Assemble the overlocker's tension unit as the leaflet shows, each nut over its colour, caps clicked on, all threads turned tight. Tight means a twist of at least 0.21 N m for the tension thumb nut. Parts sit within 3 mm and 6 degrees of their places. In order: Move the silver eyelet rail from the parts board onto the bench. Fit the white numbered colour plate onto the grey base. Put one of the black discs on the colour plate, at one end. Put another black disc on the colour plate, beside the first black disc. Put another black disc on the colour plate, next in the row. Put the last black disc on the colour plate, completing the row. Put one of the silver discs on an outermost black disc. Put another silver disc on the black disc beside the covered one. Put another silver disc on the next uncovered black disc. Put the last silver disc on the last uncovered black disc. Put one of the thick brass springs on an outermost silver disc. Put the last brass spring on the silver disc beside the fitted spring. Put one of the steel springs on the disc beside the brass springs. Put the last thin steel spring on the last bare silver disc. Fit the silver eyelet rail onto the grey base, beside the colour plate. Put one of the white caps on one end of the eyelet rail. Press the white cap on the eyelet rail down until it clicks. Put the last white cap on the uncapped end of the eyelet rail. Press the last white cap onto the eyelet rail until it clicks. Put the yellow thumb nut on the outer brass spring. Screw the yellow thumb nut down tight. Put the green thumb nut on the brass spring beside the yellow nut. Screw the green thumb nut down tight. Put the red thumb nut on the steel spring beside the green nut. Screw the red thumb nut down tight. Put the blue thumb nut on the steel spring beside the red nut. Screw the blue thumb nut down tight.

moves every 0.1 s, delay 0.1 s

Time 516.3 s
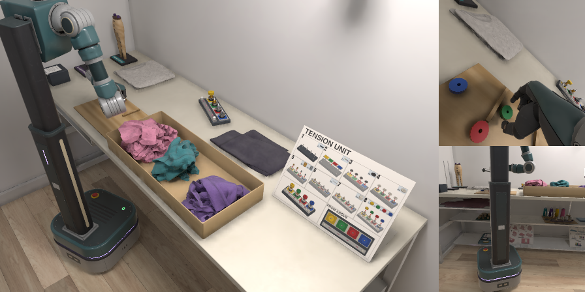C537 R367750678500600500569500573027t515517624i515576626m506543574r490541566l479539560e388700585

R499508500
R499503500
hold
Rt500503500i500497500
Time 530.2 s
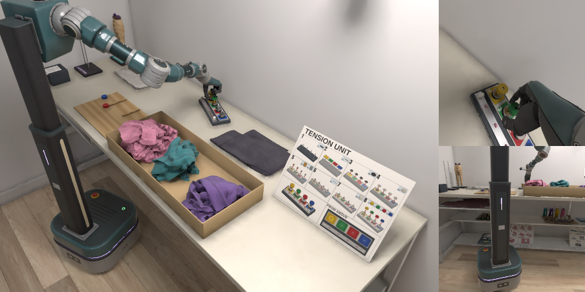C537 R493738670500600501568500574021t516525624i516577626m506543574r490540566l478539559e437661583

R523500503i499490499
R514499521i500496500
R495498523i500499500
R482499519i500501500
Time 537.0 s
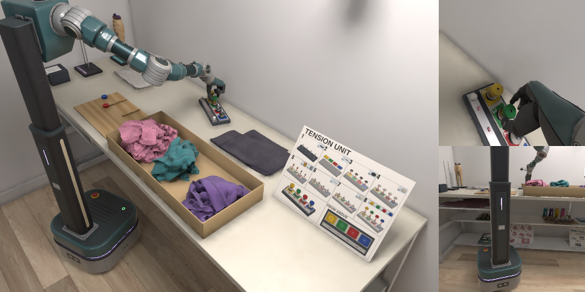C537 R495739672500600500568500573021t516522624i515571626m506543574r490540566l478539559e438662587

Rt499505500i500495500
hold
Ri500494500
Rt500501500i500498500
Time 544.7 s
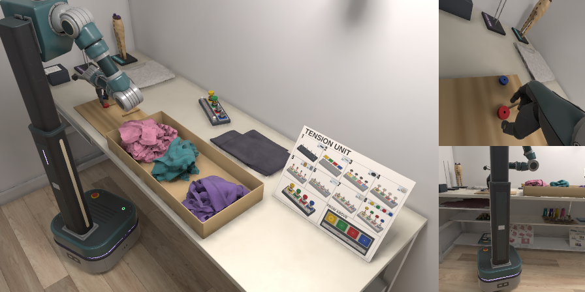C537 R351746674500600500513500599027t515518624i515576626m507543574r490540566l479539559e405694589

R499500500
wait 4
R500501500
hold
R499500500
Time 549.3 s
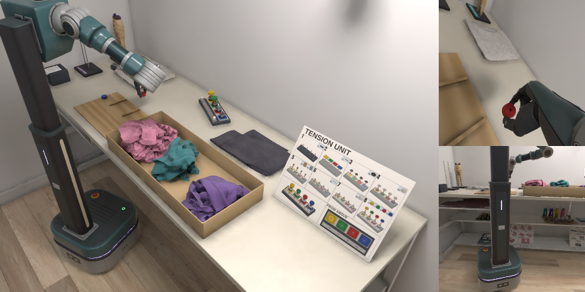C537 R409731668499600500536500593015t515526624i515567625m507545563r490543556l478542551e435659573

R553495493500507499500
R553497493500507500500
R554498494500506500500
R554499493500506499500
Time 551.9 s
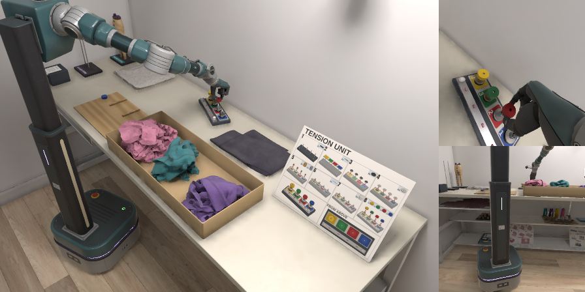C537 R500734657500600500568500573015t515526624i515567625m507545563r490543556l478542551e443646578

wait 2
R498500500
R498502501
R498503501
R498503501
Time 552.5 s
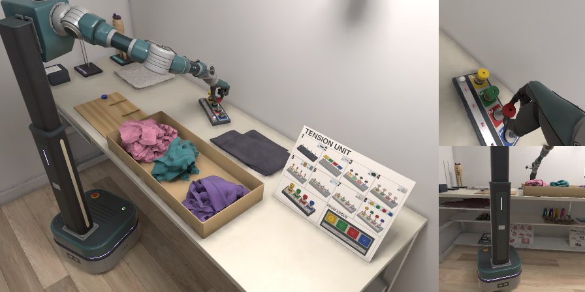C537 R500734657500600500568500573015t515526624i515567625m507545563r490543556l478542551e442647579

R498503500
R498503500
R498503500
R498504500
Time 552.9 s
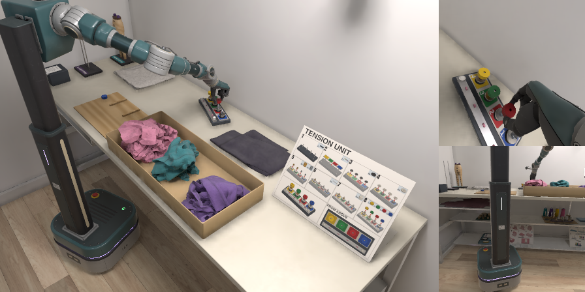C537 R500736658500600500568500573015t515526624i515567625m507545563r490543556l478542551e442648579

R497504500
R497505499
R498507499
R498509499
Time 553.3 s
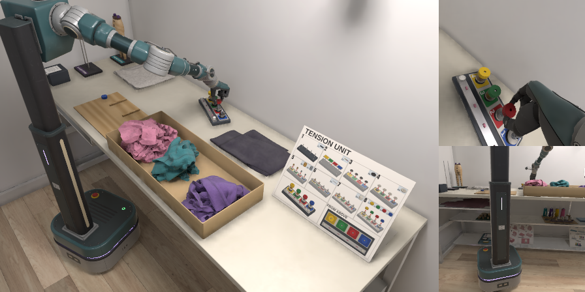C537 R501737658501600501568499573015t515526624i515567625m507545563r490543556l478542551e442649580

R499499500500500500500
hold
hold
hold
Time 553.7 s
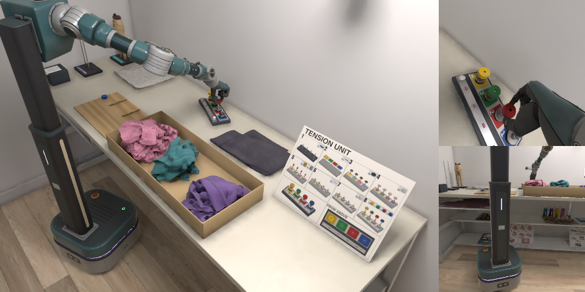C537 R501737658501600501568499573015t515526624i515566625m507545563r490543556l478542551e442649580

R497500499
hold
R497500499
R496499498
R495498498
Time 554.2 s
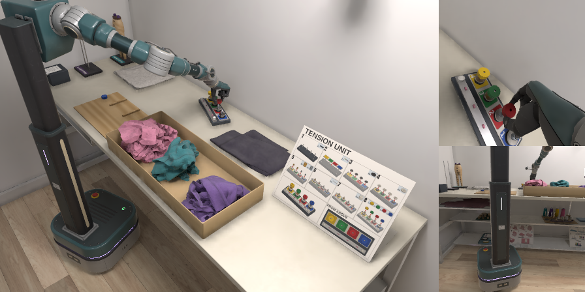C537 R501737658501600501568499573015t515526624i515567625m507545563r490543556l478542551e442648580

R496497498
R497499499
R498502499
R498504500
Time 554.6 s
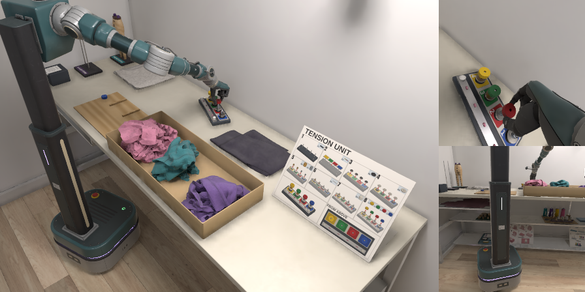C537 R500736657501600501568499573015t515526624i515567625m507545563r490543556l478542551e442648579

R498504500
R498504500
R498504499
R497503499
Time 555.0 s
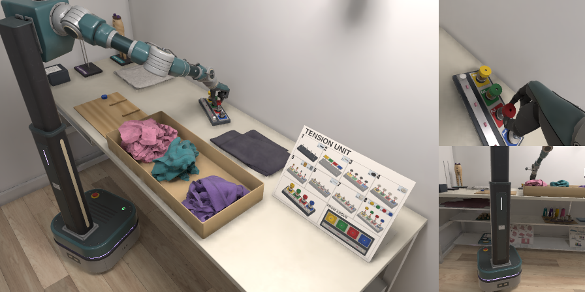C537 R500739657501600501568499573015t515526624i515566625m507545563r490543556l478542551e442649580

hold
hold
R498499500
hold
hold
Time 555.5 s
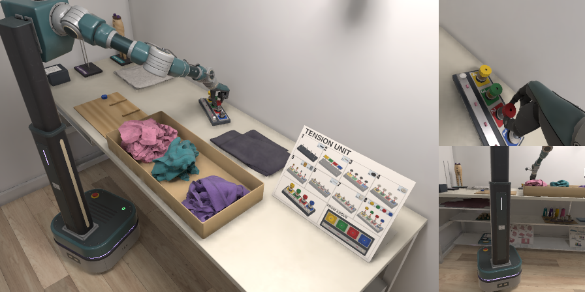C537 R500739657501600500568499573015t515526624i515567625m507545563r490543556l478542551e442649580

hold
R498499500
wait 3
Rt501513497i502488497
R498500500t500504499i500496499
R497502500t500499500i500501500
Rt500499500i500501500
Rt500498500i500502500
hold
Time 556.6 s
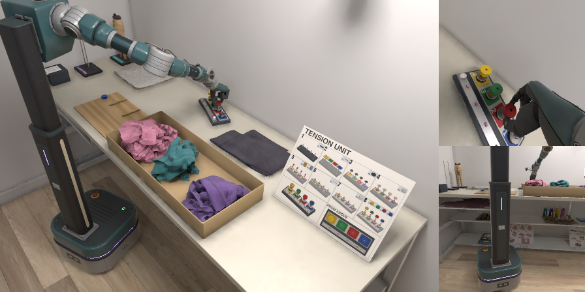C537 R500739657501600501568499573018t515524624i515568625m507545563r490543556l478542551e442650580

Ri500501500
R498499499
R497499500t500499500i500501500m500499505r500498503l501498502
R492498505i500502500m500499506r500496505l501497503
R485496509t500501501i500500501m499499510r500497510l501498508
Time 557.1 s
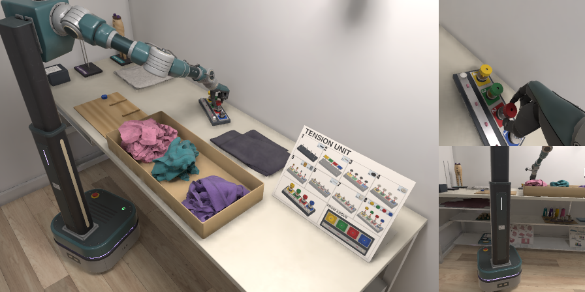C537 R500739658501600501568499573020t515522624i515570625m507544565r490542557l478540552e442650580

R481497504t501506500i501496500r500499507
R483498494t500502500i500499500r500500505
R497498487m500500502
R512498485t500498500
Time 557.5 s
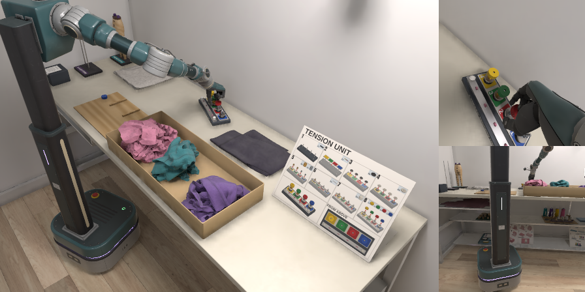C537 R494739658501600501568499573016t515525624i516570625m506544574r490540566l479539559e441648577

R519499481
R522499477
R523500491i498492499
R521499513i499491499
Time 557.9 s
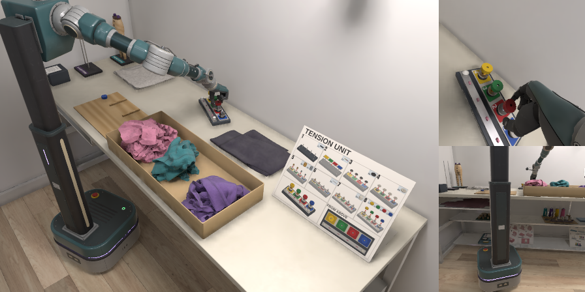C537 R502739652500600500568499574020t515524624i515573625m506544574r490540566l479539559e442647578

R505498525i500497500
R487499522i501500500
R479499518
R477499519
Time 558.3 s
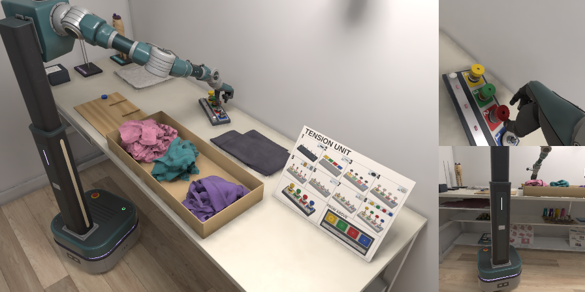C537 R504739658501600500568500573021t508520624i515569625m506543574r490540566l479539559e442651582

R474499506t510507500
R474500488t510511500
R490500477t503505500
R509498479t499500500
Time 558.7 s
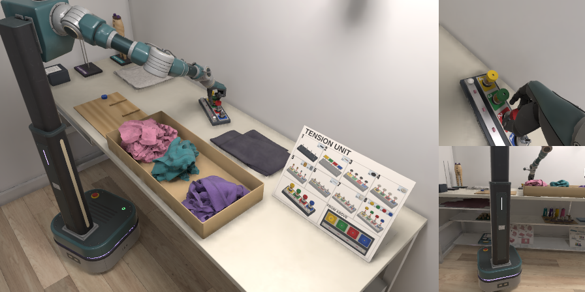C537 R494739659501600500568499574017t517525624i516570625m506544574r490540566l479539559e441648578

R518498480
R521499478
R522500492i499492499
R521499513i499491499e502513525
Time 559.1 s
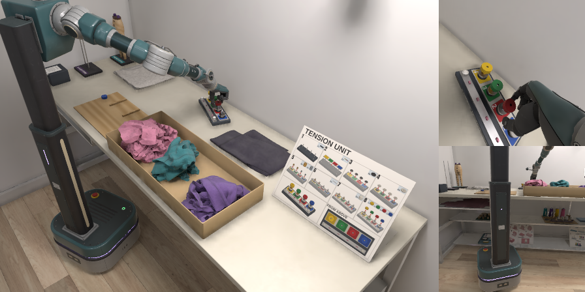C537 R502739652501600500568499574020t516524624i515573626m506544574r490540566l479539559e442647578

R505498524i499497500
R487498522i499500500
R478499519i500501500
R477499519
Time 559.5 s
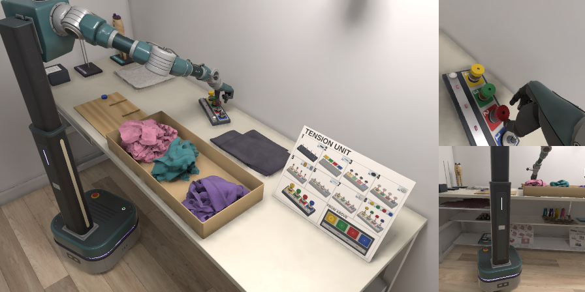C537 R504739658501600500568500573022t508520624i515569625m506543574r490540566l479539559e443650583

R474499506t510507500
R474500488t509511499
R490500476t503505499
R508499479t499500500
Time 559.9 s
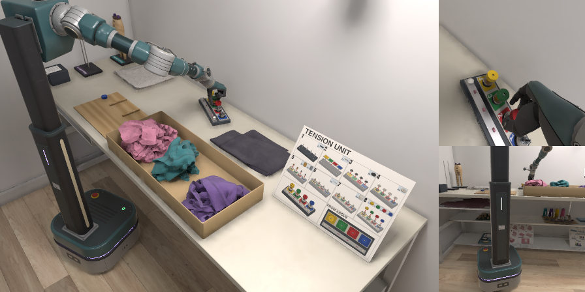C537 R494739659501600500568499574017t517525624i515570625m506544574r490540566l479539559e442647578

R518499480
R522499477
R523500491i499492499
R520499514i500491499
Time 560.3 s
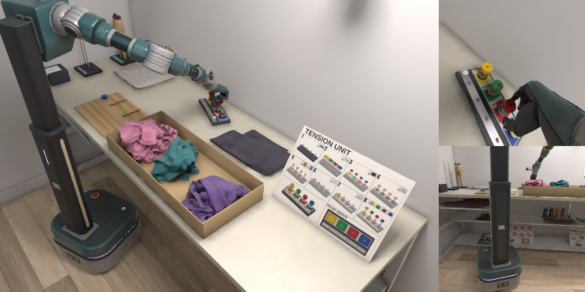C537 R502739652501600500568499574019t516524624i515573625m506543574r490540566l479539559e442647578

R504498525i500498500
R487498522
R479498518i500501500
R477499519
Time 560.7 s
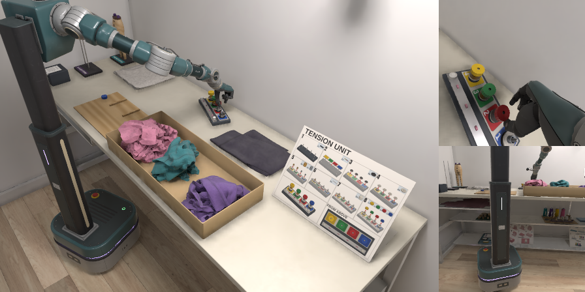C537 R504739658501600500568500573022t508520624i515569625m506543574r490540566l479539559e443650583

R474499506t510507500
R474499488t510511499
R490500477t503505499e501485484
R508499479t499501500
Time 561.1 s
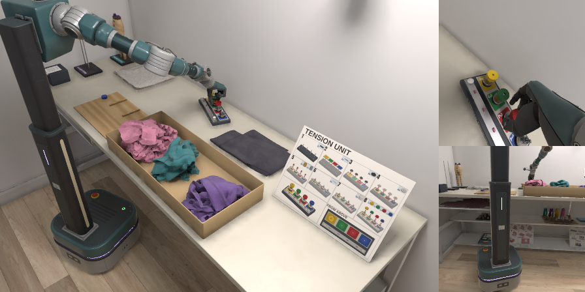C537 R494739659501600500568499574017t518525624i515569625m506543574r490540566l479539559e442647578

R518499480t497499500
R521499477
R523500491t499499500i499492499
R521499513i500491499
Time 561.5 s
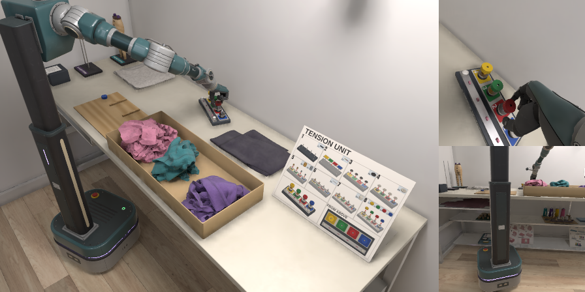C537 R502739652501600500568499574019t515524624i515573625m506544574r490540566l479539559e443646579

R504498525i500498500
R486499522
R478499518i500501500
R477499519t507502501
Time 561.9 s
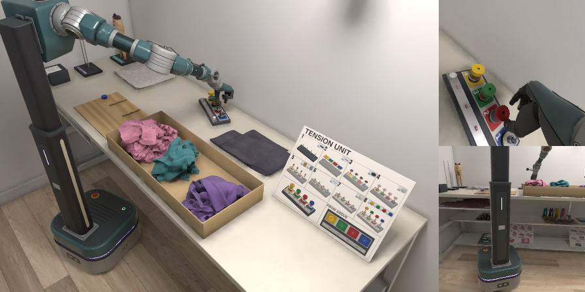C537 R504739658501600500568500573021t508520624i515569625m506543574r490540566l479539559e443649583

R474499506t510506500
R474500488t510511500
R490500476t503505499
R508499479t499501500
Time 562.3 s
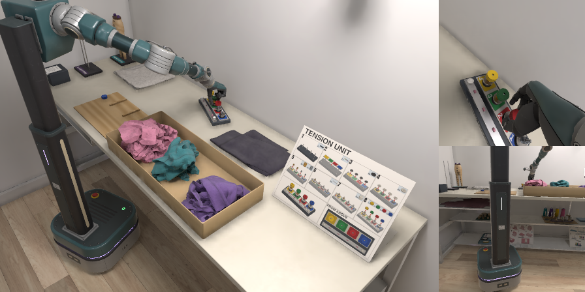C537 R494739659501600500568499574017t517525624i515569625m506544574r490540566l479539559e443646579

R518499480t497499500
R521499477
R523500492t499499500i499492499
R521499513i499491499
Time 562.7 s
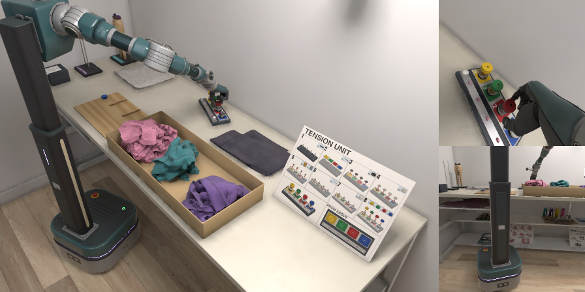C537 R502739652501600500568499574019t515525624i515573625m506544574r490540566l479539559e443645579

R504498524i500498500
R486498521e502502509
R478499519i500501500
R477499520
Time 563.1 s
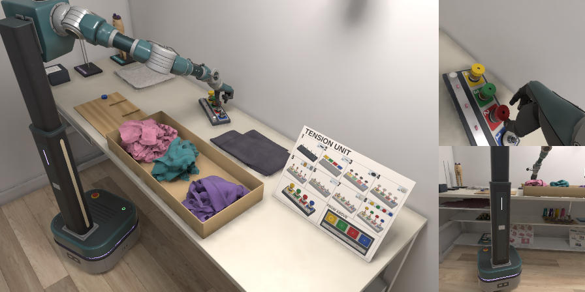C537 R504739658501600500568500573021t508521624i515569625m506543574r490540566l479539559e444648584

R474499506t510506500
R474500488t510511500
R490500477t503505500
R508499479t499501500
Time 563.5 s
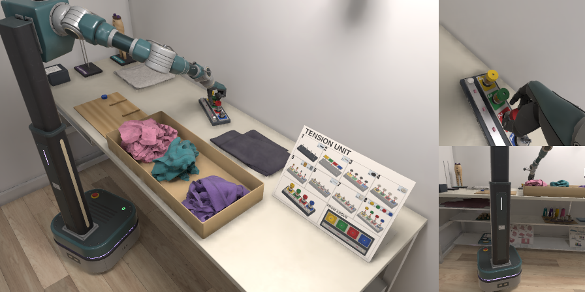C537 R494739659501600500568499574017t518525624i515570625m506543574r490540566l479539559e443645579

R518499480
R522499477t498498500
R523500492i499492499
R521499513t499499500i500491499
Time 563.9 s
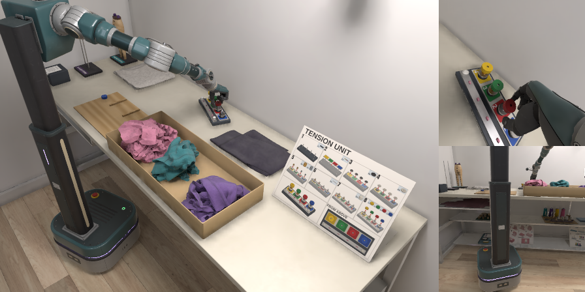C537 R502739652500600500568499574019t516524624i515573625m506543574r490540566l479539559e443645580

R504498525i500498500
R486498522
R478498519i500501500
R478498520t507502500
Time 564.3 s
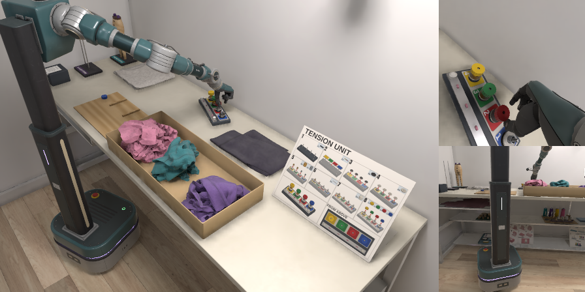C537 R504739658501600500568500573021t508520624i515569625m506543574r490540566l479539559e444648584

R481499511t510507500
R485499498t510511499
R492500490t503506499
R495499493t499501500
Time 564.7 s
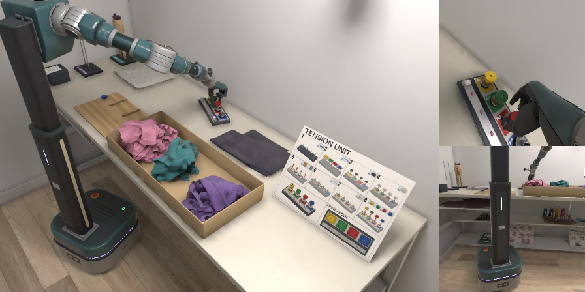C537 R497739662501600500568499574017t517525624i515570625m506543574r490540566l479539559e443647582

hold
Rt498498500
R496499500t499499500
R491499495
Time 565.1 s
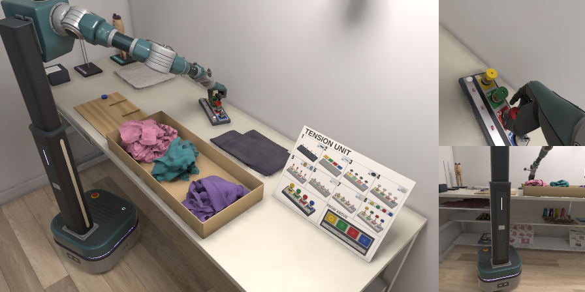C537 R497739660501600501568499573018t516524624i515570625m506543574r490540566l479539559e443647582

R487499490
R497499486e501492495
R511499485
R519499480
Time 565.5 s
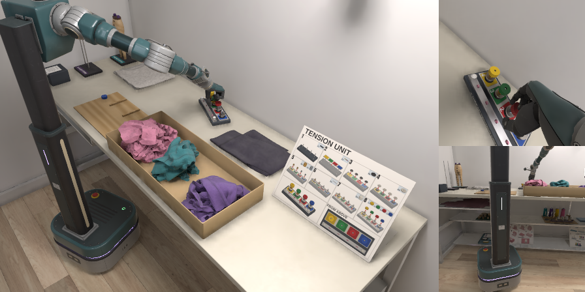C537 R495739658500600501567499574019t515524624i516572625m506544574r490540566l479539559e444644580

R521500477
R523500491i499491499
R521499514i500490499
R505498525i500497500
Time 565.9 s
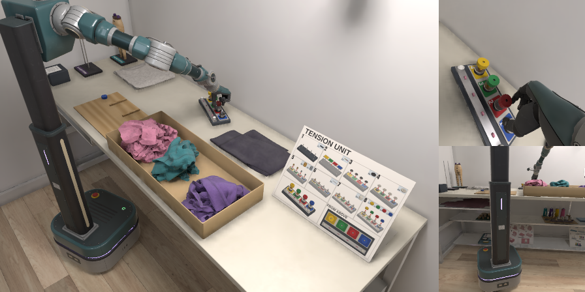C537 R505739652500600501568499573018t515524624i515570625m506543574r490540566l479539559e444646583

R486499522i500501500
R479498518
R477498519
R474499506t509507500
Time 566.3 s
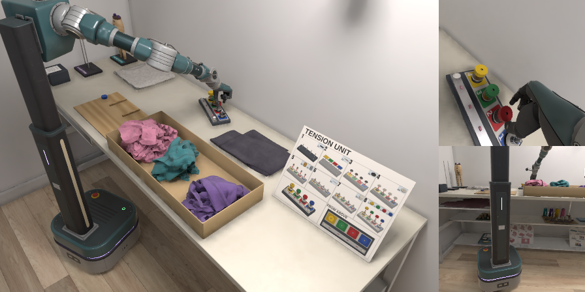C537 R502739660501600500568500573025t508516624i515569625m506544574r490540566l479539559e444647585

R473499489t509511500
R490500477t503505500
R509499479t499500500
R518499480
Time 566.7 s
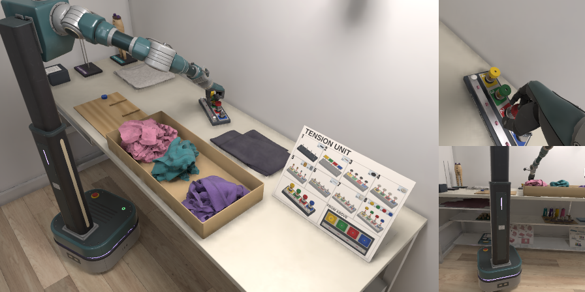C537 R495739658501600501567499574017t517526624i516571625m506544574r490540566l479539559e444644580

R520500477
R522500492i498492499e503502512
R521499514i500491499
R505497525i500497500
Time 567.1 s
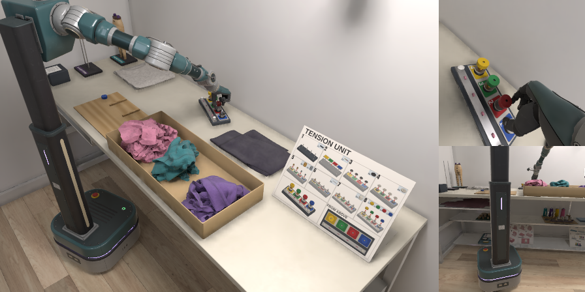C537 R505740652501600501568499573018t515524624i515570625m506543574r490540566l479539559e445645583

R486499521i501500500
R478498518i500501500
R476499519
R473499506t510506500
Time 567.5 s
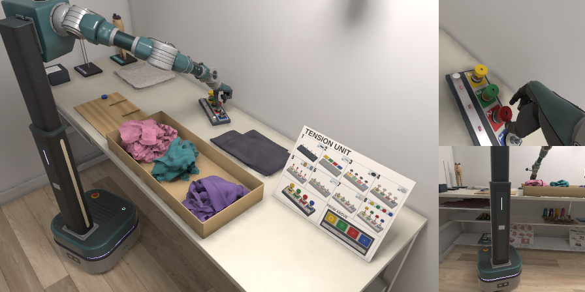C537 R502739660501600500568500573025t507516624i515569625m506543574r490540566l479539559e445646585

R474500488t511511499
R490500477t504505499
R508499479t499500500
R518499480
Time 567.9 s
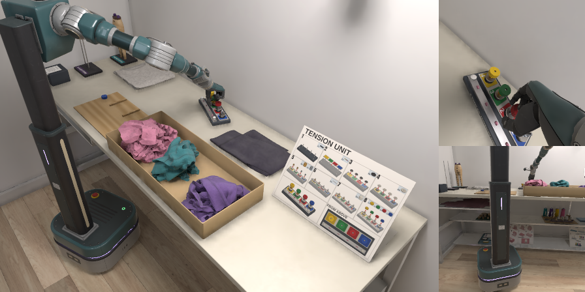C537 R495739658501600501567499574017t518525624i516571625m506544574r490540566l479539559e444643581

R521499477
R522500491i499492499
R520499513i499491499
R504498525i500498500e502509522
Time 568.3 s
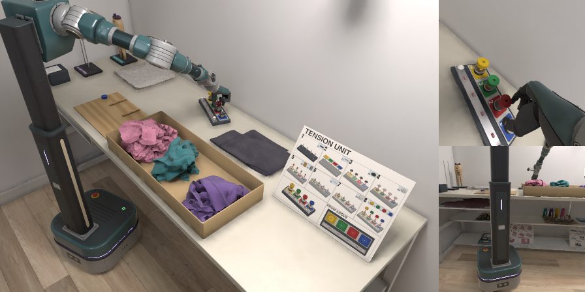C537 R504740652501600501568499573018t516524624i515570625m506543574r490540566l479539559e445645583

R487498522e502501511
R479498519i500501500
R477499520
R473499506t509507500
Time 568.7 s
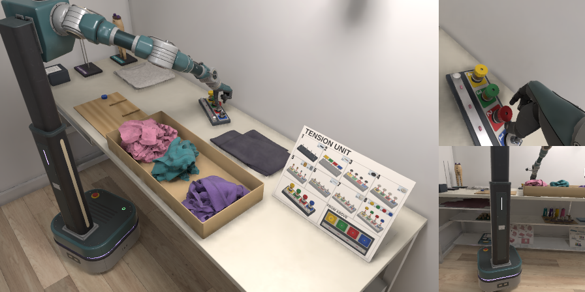C537 R502740660501600500568500573026t508516624i515569625m506543574r490540566l479539559e445645586

R474499488t509511499
R490500476t503505499
R508499479t499501500
R517500479t498499500
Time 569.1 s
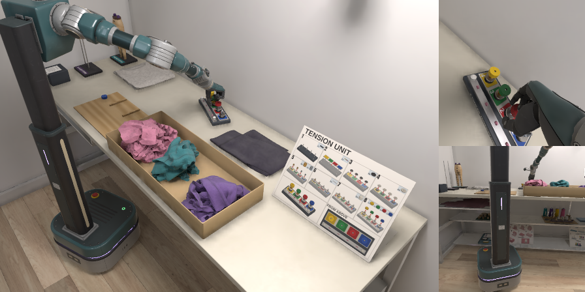C537 R495739658501600501567499574017t517525624i516571625m506544574r490540566l479539559e445642581

R521500477i499497500
R523500491t499499500i499492499
R521499513i500491499
R504498525i500498500
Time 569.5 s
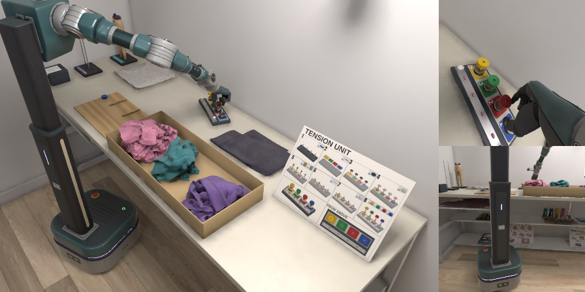C537 R505740652501600501568499573018t515524624i515570625m506543574r490540566l479539559e445643584

R486498522
R478498518i500501500e502498505
R478498520t507499501i500503500
R479498512t512500501
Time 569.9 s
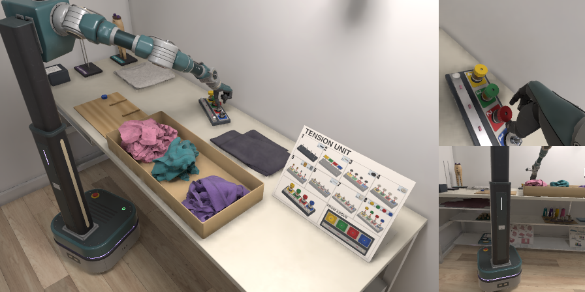C537 R502740659501600499568500573022t504520623i515569625m506543574r490540566l479539559e446643586

R482499500t516505501i500502500
R496499487t512507500
R507500483t501502500
R508499488t497500500
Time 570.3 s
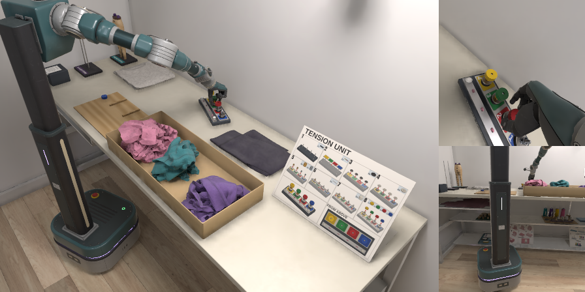C537 R498740660501600500568499574021t520522625i515572625m506544574r490540566l479539559e445642585

Rt495499500
hold
Rt499503500i500497500
Rt500505500i500495500
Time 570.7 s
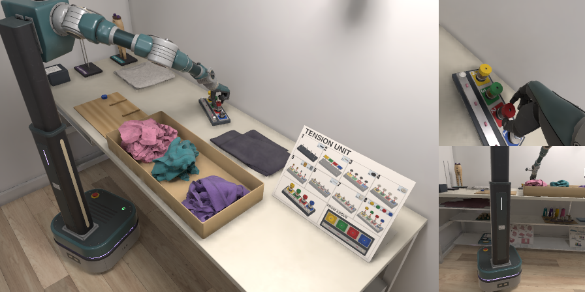C537 R501740657501600501568499573021t515522625i515572625m506544574r490540566l479539559e445642584

Rt500505500
Rt500500499i500495500
Rt500506499i500494499
Rt501520494i502482494m500500497r500501498l500500498
Rt503532489i505471488r500500497
